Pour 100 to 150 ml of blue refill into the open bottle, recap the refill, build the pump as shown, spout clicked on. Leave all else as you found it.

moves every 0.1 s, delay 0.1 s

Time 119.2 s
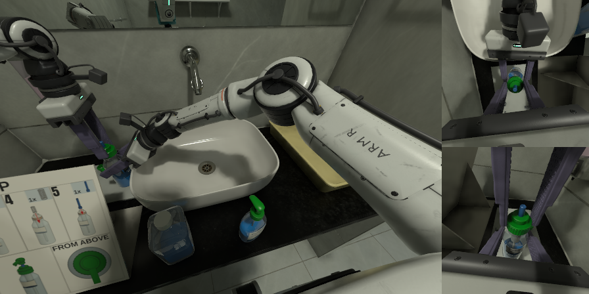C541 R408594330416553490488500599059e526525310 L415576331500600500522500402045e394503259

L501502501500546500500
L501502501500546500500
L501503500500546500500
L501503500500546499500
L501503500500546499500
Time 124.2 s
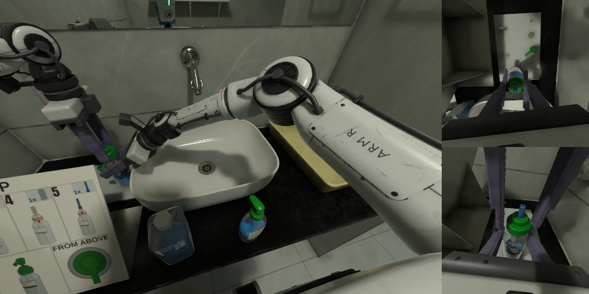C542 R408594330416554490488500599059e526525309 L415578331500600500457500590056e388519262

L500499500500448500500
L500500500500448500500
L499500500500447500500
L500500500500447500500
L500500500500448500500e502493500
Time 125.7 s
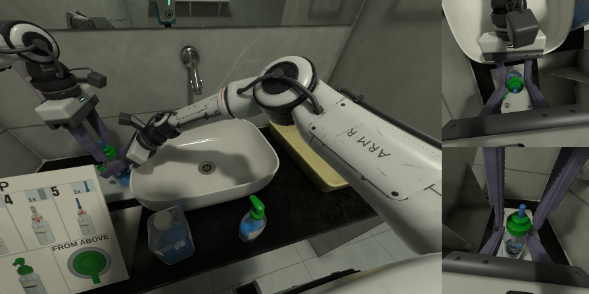C542 R408594330416554490488500599059e526524309 L415577331500600500530500405056e390511260

L500499501500463500500
L500500500500475500500
L500500499500487499500
hold
hold
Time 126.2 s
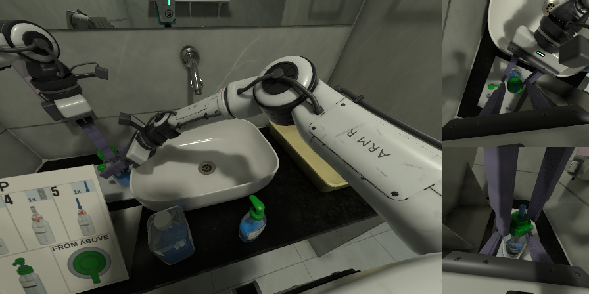C542 R408594330416554490488500599059e526524309 L415577331500600500573500432056e390509260

L500500500500500500500
hold
L500501500500500500460
L500501500500500500460
L500500500500500500460
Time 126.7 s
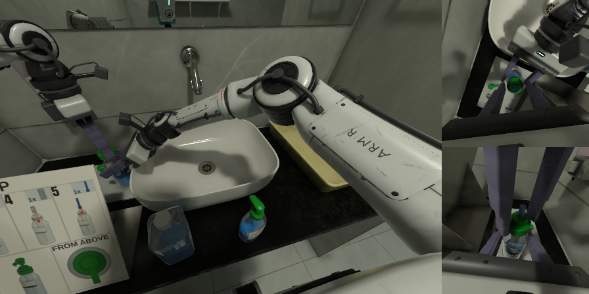C542 R408594330416554490488500599059e526524309 L415577331501600500573500432056e390509260

hold
L500500501500500500460
L501500500500500500490
L500501500500500500490
L500502500500500500490
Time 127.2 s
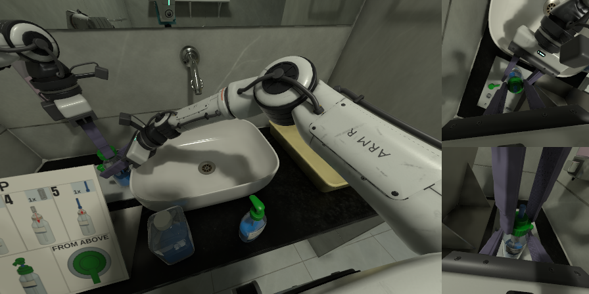C542 R408594330416554490488500599059e526525310 L415577331500600500573500432045e390509260

L500503500
hold
L500504500500501500500
L500503500500507500500
L500503500500515500500
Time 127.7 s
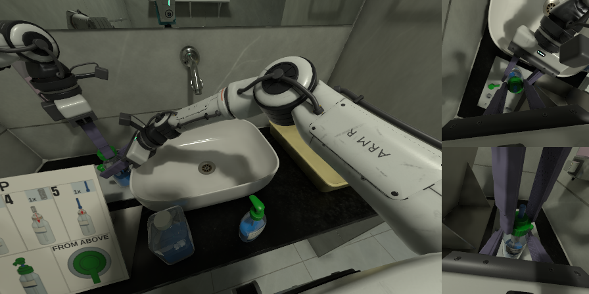C541 R408594330416554490488500599059e526525310 L415577331500600501573500432045e390509260

L500503500500527500500
L500503500500539500500
L500503500500545500500
L500503500500547500500
L500503501500547500500
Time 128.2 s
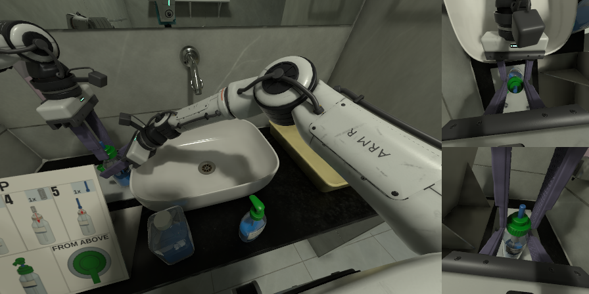C541 R408594330416554490488500599059e526525310 L415577331500600500516500401045e389512261

L500502501500547500500
L500502501501548500500
L500503500501548500500
L500503501501547500500
L500503501501547500500
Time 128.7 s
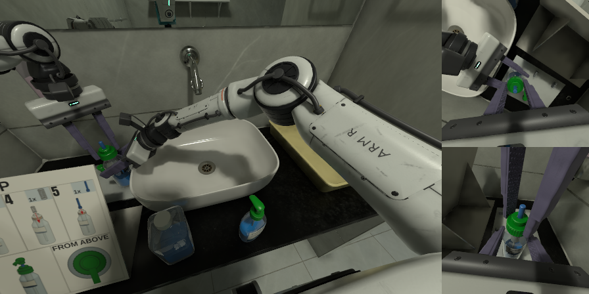C541 R408594330416554490488500599059e526525310 L415578331500600500440500420045e389515261

L500503501501547500500
L500502501501547500500
L501502501501548499500
L501503501500548499500
L501502501500547500500
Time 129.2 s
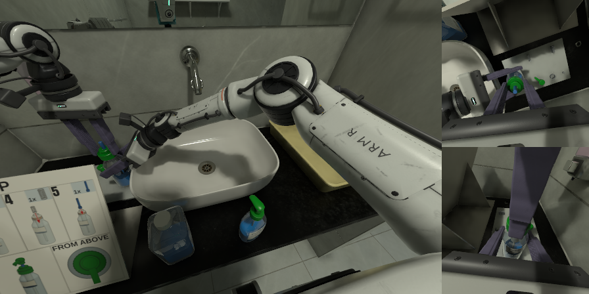C541 R408594330416554490488500599059e526525310 L415578331500600500400500506045e388518262

L501502501501547500500
L501502501501548499500
L501502501500548499500
L501502501500547499500
L502503501500546500500
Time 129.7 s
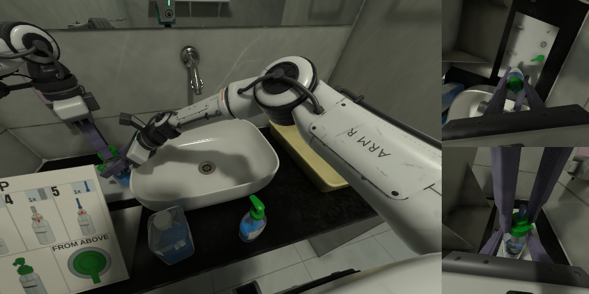C541 R408594330416554490488500599059e527525310 L415578331500600500435500576045e387520262

L502502501501544499500
L502502501500540499500
L501502501500536499500
L502503500500533500500
L502503500501530500500
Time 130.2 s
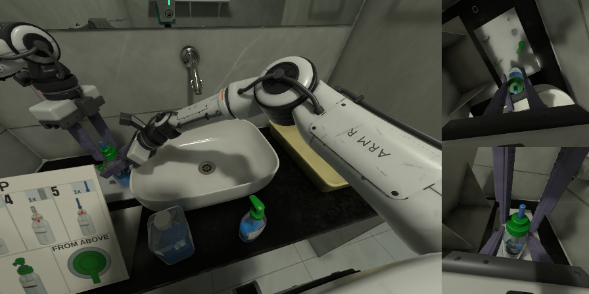C541 R408594330416553490488500599059e527525310 L415578331500600500513500599045e387522263

L502503500500529499500
L501503501500530499500
L501503500500530499500
L502503500500529500500
L502503500500529500500
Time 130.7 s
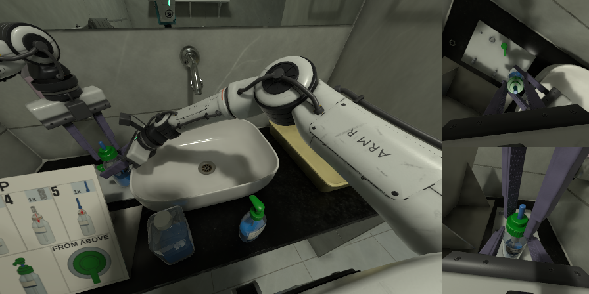C541 R408594330416554490488500599059e526525310 L415578331500600500563500578045e387523263

L501503500500530499500
L501504500500530499500
L501504500500527500500
R500500500500499500500 L500500500500493500500
hold
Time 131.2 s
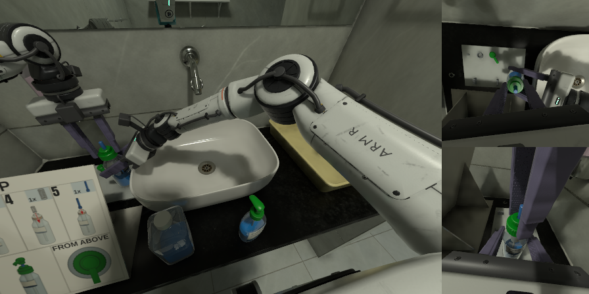C541 R408594330416554492490500600059e526524310 L415578331500600500589500545045e387524263

hold
hold
hold
L499500501500497500515
hold
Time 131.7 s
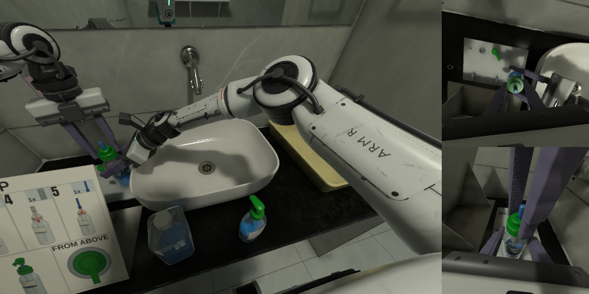C542 R408594330417554489487500599059e526524309 L415578331500600500584500555045e387524263

hold
hold
hold
hold
L500499500
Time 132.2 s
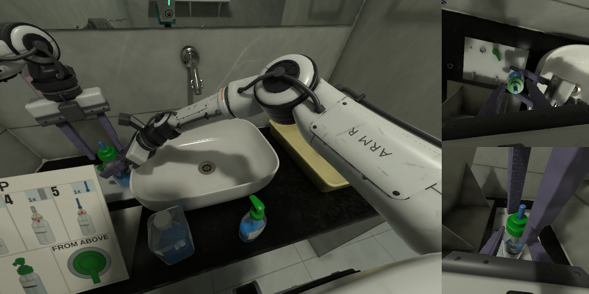C542 R408594330416554491489500599059e526524309 L415578331500600500583500556060e387524263

L500494500
L500487500
L501479500
L498474501
L493473503501499501500
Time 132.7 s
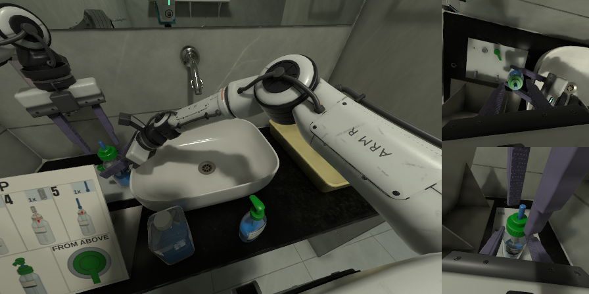C542 R408594330416554491489500599059e526524309 L415573331500600500582500557060e388522263

L485479506502497502500
L473491511504495503500
L465506515506492505500
L463524515507490506500
L466538513507490506500
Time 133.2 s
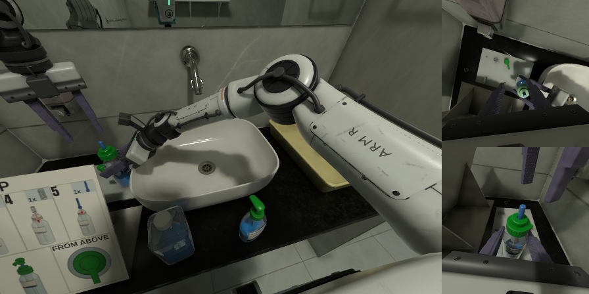C542 R408594330416554491489500599059e526524309 L402566337494600507576500565060e388519263

L471547512507490507500
L475550510507491507500
L479550509505493505500
L483543507504495503500
L489531504502497502500
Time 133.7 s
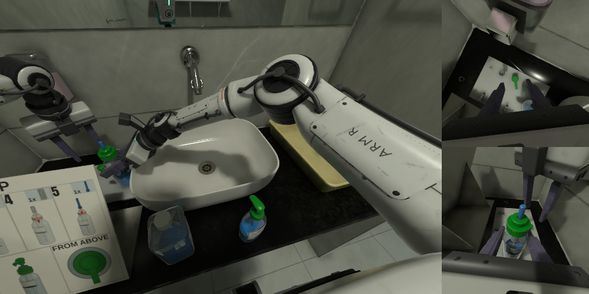C542 R408594330416554491489500599059e527524309 L387592343482597515565500576060e383530259

L494518502
L499507501
L500501500
hold
hold
